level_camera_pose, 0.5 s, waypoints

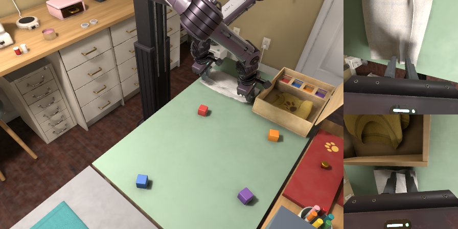R 345 735 822, 31 93 20, -60 35 -72, 20. L 161 735 975, 22 95 24, -64 32 -70, 20. Base. Camera 759, -1 72 70, 100 1 0
R586684455531593520440535428020 L540684494522595524436532430020 B500500500

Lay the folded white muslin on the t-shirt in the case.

R585684454525596512437526427020 L539684492515597517434523428020
